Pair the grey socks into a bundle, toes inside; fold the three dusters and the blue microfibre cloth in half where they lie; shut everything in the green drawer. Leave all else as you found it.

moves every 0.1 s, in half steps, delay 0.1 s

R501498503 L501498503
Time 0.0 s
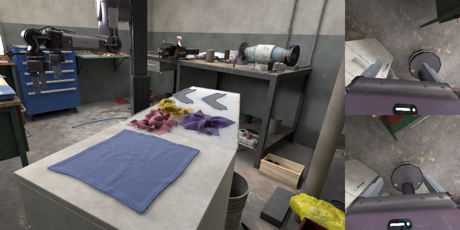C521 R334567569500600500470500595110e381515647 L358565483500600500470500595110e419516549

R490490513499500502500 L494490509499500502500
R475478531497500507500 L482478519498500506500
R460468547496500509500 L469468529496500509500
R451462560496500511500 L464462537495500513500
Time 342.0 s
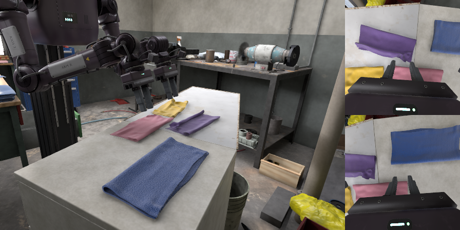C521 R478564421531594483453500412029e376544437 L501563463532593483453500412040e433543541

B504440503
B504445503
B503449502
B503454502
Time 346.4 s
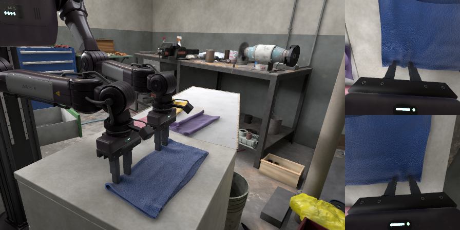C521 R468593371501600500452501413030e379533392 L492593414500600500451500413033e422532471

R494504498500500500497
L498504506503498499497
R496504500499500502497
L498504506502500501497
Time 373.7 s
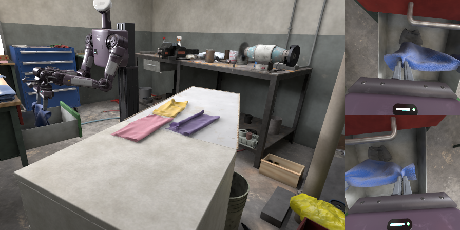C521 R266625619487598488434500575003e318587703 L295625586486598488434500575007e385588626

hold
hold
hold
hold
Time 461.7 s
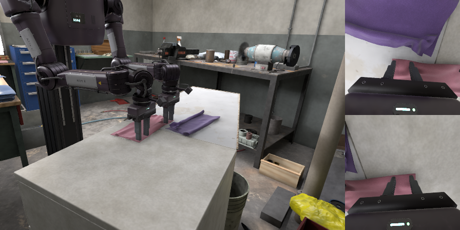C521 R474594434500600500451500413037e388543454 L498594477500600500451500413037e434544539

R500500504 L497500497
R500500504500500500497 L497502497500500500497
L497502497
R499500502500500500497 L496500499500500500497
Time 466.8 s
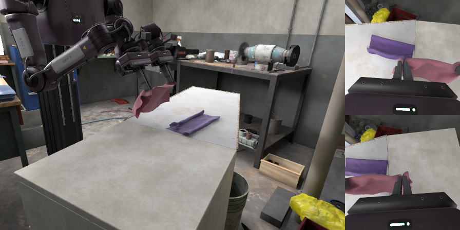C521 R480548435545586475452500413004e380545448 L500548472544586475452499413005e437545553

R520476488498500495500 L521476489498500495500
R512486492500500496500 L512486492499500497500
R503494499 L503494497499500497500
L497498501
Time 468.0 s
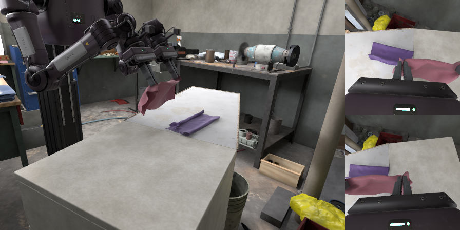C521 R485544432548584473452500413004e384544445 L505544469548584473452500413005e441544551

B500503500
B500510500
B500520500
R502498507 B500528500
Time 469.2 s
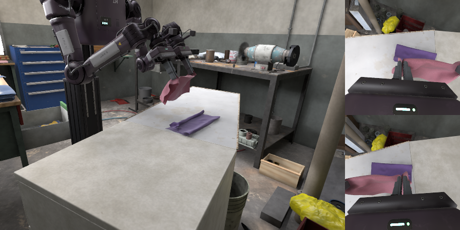C521 R505544469548584473451500413004e404544483 L525544506548584473451500413005e461544588

B501564500
B500563500
B500560500
B500557500
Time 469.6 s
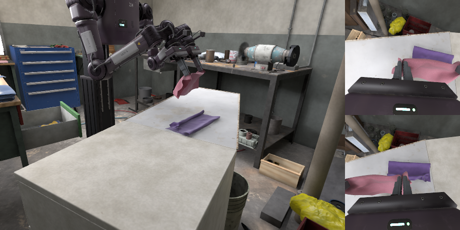C521 R521544497548584473451500413004e421544513 L541544534548584473451500413005e478544618

B500552500
B500547499
B500541499
B500534500
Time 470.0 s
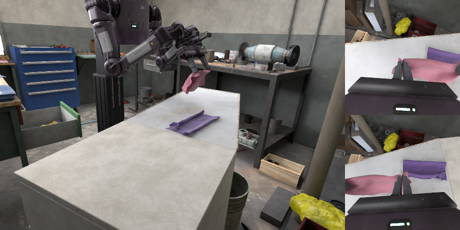C521 R530544515548584473451500413004e429544528 L551544551548584473451500413005e487544633

B500525500
B500517500
B500509500
B500503499
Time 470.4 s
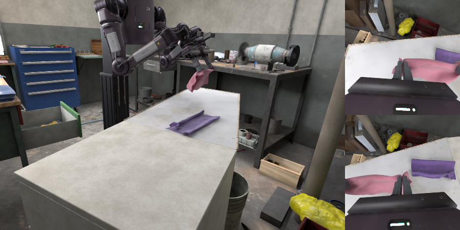C521 R536544525548584473451500413004e435544538 L557544562548584473451499413005e493544643

B498499495
B496498489
B493497483
B491497478
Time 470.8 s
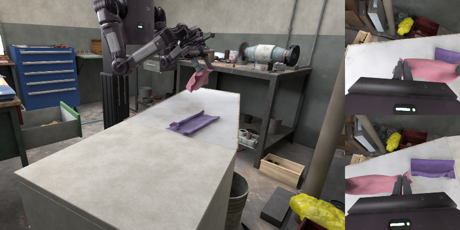C521 R534544523547584473450500414004e433544539 L555544560547584472450500413005e493544643

B489496472
B487496467
B485495462
B483494457
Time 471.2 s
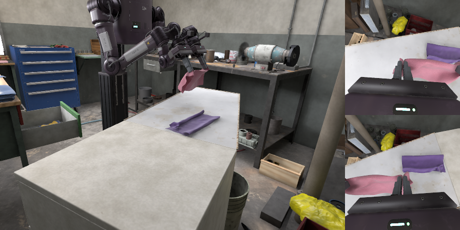C521 R522544516545584469443500418004e423544539 L546544551545584468443500418005e490544639

B482493451
B480493447
B478493443
B476492439
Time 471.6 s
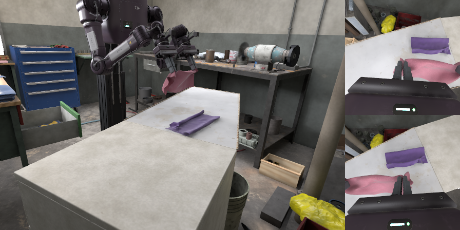C521 R499544505540584462431500427004e404544543 L528544535540584462431500427005e486544631

B474492435
B473492432
B472491428
B471490425
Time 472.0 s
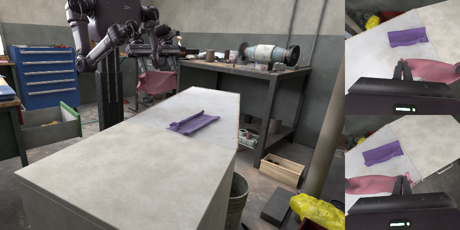C521 R466544496532584455418500442004e380544552 L500544520532584455418500442005e478544622

B470491423
B469491421
B468490419
B467490418
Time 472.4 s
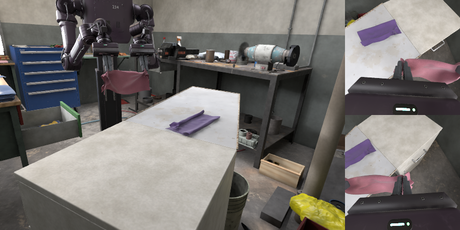C521 R424544493520584449407500463004e355544568 L463544509520584449407500463005e466544613

B467490417
B467490416
B467490416
B467490416
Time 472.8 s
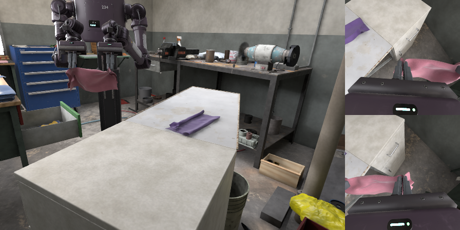C521 R380544502507584446401500488004e332544592 L422544508507584445401500488004e451544607

B467490416
B467490417
B468490419
B469490421
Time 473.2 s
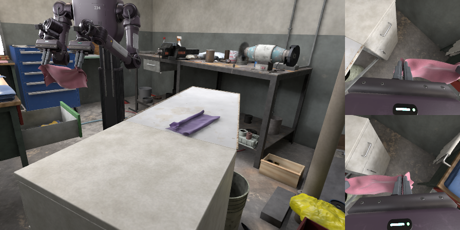C521 R340544522493584446401500514004e316544621 L381544516492584446401500514004e435544606

B470491423
B471491425
B472491428
B473492431
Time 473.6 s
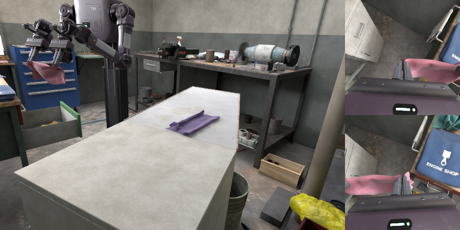C521 R308544549480584449407500537003e309544651 L347544534480584449407500537004e421544607

B474492435
B476492438
B477492442
B479493446
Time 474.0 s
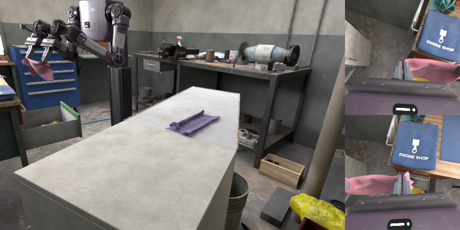C521 R287544578470584454417500555003e308544677 L322544555470583454417500555004e409544612

B481494451
B483494456
B485495461
B487496466
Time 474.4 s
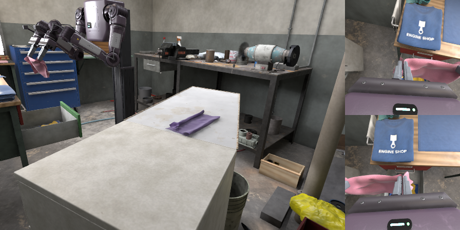C521 R275544602463584459426500567003e312544697 L306544574463584459426500567004e401544617

B489496471
B491496477
B493497483
B496498488
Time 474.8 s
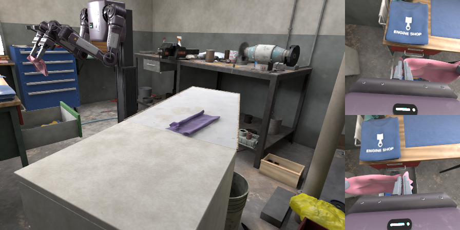C521 R269544618459584463433500574003e315544709 L298544587459583463433500574004e396544621

B498499494
hold
hold
hold
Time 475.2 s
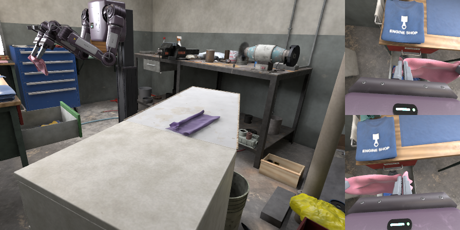C521 R269544621459584464434500575003e316544711 L296544589459584464434500575004e395544621

hold
hold
hold
R502504501 L502504501
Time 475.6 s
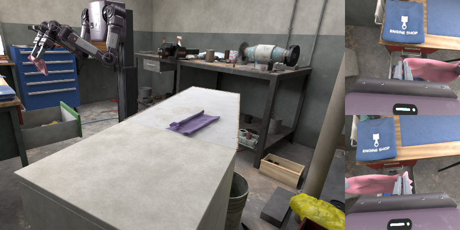C521 R269544620459584464434500575003e316544711 L296544589458583464434500575004e395544621

R502512501e497514497 L502514501e496514499
R501524503e500528496 L502524501e496528500
R499534502e500536496 L501532503e494538500
R500542500e496540500 L499540502e498540499
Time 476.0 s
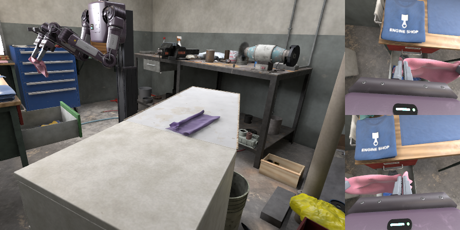C521 R269547620459584464434500575003e316547711 L297547589459584464434500575004e396547621

R502550501e493542506 L501550503e503542497
R501548503e494540504 L502548501e503542497
R501542503e498540499 L502542501e498540499
R501538503e499540497 L502538501e496540500
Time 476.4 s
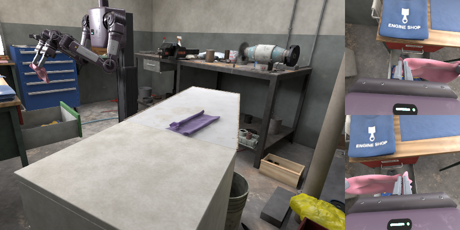C521 R269558620459584464434500575003e315556712 L296558589458583464434500575004e397556620

R502538501e499540497 L501540503e497540501
R502538501e496540499 L501540503e497540501
R502540501e496540499 L501540503e498540499
R501538503e499540497 L502538501e496540500
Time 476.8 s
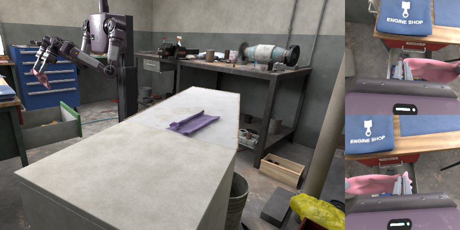C521 R269567620459584464434500575003e315565712 L296567589458583464434500575004e397565620

R501538503e500540496 L502538501e496540500
R502538501e499540497 L502538501e497540501
R502538501e499540497 L501538503e498540499
R501538503e499540497 L501538503e496540500
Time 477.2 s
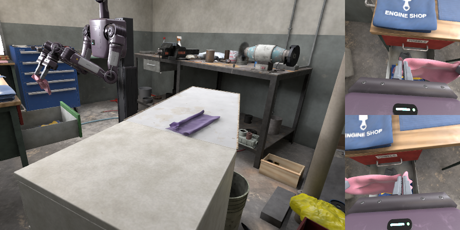C521 R269576620459584464434500575003e315574712 L297576589458584464434500575004e397574621

R501538503e499540497 L502538501e496540500
R502538501e499540497 L502538501e497540501
R500538500e497540497 L501538503e498540499
R499540502e498540499 L501540503e498540499
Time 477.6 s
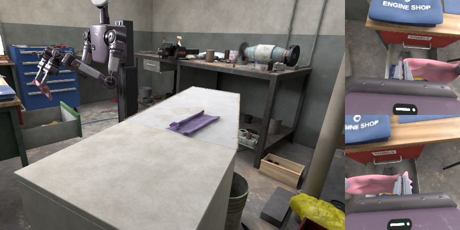C521 R269585620459584464434500575003e315583712 L297585589458584464434500575004e396583621

R501536503e499540497 L500536500e496540500
R502528501e504540491 L502528501e490540503
R502516501e503528488 L502516501e490528503
Le493512502
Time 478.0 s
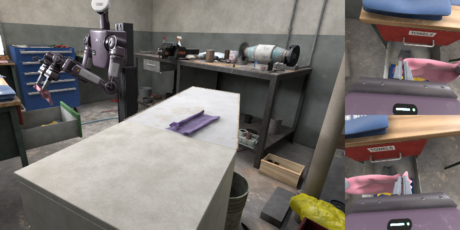C521 R269593620459584464434500575003e315592711 L297593589458584464434500575004e396592621

hold
L501500503
hold
hold
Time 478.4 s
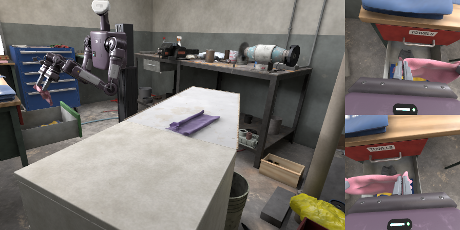C521 R269593620459584464434500575003e316594710 L297593589458583464434500575004e395594621

R503504503 L503504503
R515520512503500497500 L515518512503500497500
R526536521507500494500 L526534521505500493500
R531542525507500492500 L530542527507500492500
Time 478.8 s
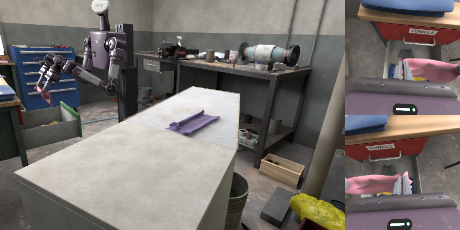C521 R270595621460584465434500575003e317594712 L298595590459584465434500575004e397594622

R528544526507500492500 L528544526507500492500
R527544525507500492500 L527542524507500492500
R525542523507500492500 L525540523507500492500
R525538523507500492500 L525540523507500492500
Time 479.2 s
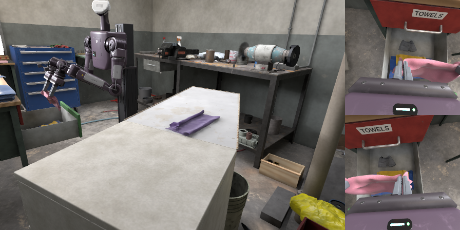C521 R276605627465588469434500575003e321596717 L304605595465588469434500575004e403596626

R524538522507500492500 L525540523506500491500
R524538522506500491500 L524538522506500491500
R524538522506500491500 L524536522507500492500
R525536523507500494500 L525536523507500492500
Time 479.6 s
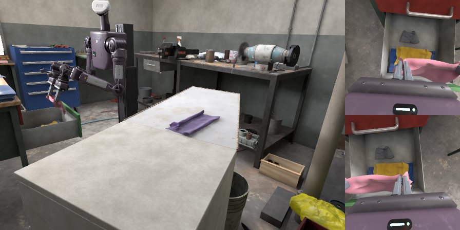C521 R281614631470592474434500575003e326597721 L309614600470592473434500575004e408596629

R525536523507500494500 L525536523507500494500
R524534522505500493500 L524534522505500493500
R522534520507500492500 L522534520505500493500
R519532518507500492500 L519532518507500494500
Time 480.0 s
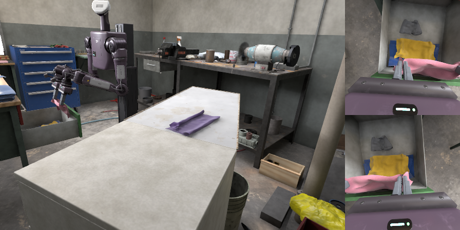C521 R287622636475594478434500575003e329597726 L315622604475594478434500575004e412597632

R518532515507500494500 L516532515507500492500
R513528511505500493500 L513530511507500492500
R508526507505500493500 L508526507507500494500
R505526504505500493500 L505524504504500495500
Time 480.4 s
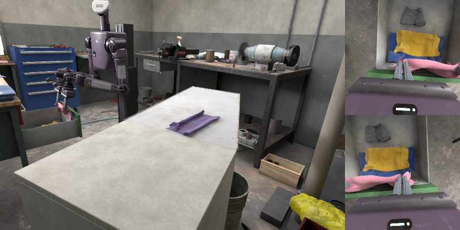C521 R290629639481597483434500575003e332597728 L318629607481597483434500575004e414597635

R500522500504500495500 L500522500503500497500
R496520499503500497500 L497520497503500497500
R495518496503500497500 L495518496503500497500
R492516493 L493516495501500496500
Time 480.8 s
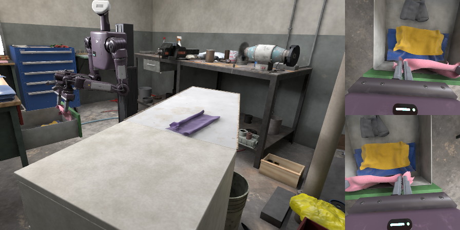C521 R290635639485598486434500575003e332597726 L318635607484598486434500575004e413597637

R489514489503500499500 L488514491501500496500
R484514485503500499500 L482514485503500497500
R479514481501502496500 L479514481
R478512480501502496500 L478512479501500498500
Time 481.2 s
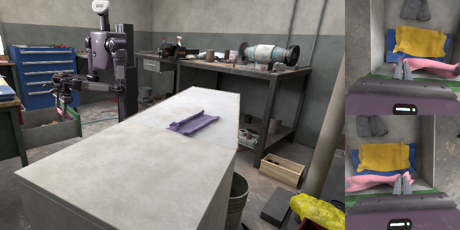C521 R288638637486598488433500575003e330597723 L315638605487598488434500575004e408597636

R478512480503500499500 L478512480501500498500
R479514481503500499500 L479514481503500499500
R481516482501500498500 L481516482503502499500
R481518482501500498500 L481518482501502496500
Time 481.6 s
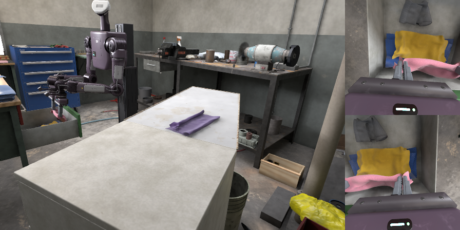C521 R282642632488599490434500575003e326596717 L310642600488599490433500575004e402597634

R481520484501500496500 L481520482501500496500
R481520484 L481520484
R481520484503500499500 L482520485503500499500
R482522485503500499500 L482522485503500497500
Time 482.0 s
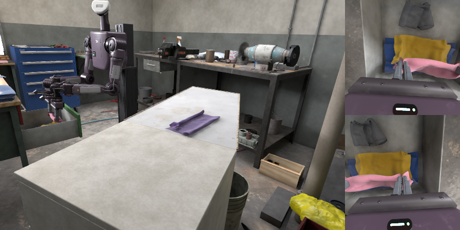C521 R278647628491599491434501575003e322595712 L306646596491599491434500575004e396596631

R484522485503500497500 L482524485
R484524485 L484524485503500499500
R484524485501500496500 L487524484503500497500
R484524487503500497500 L484524485501500496500
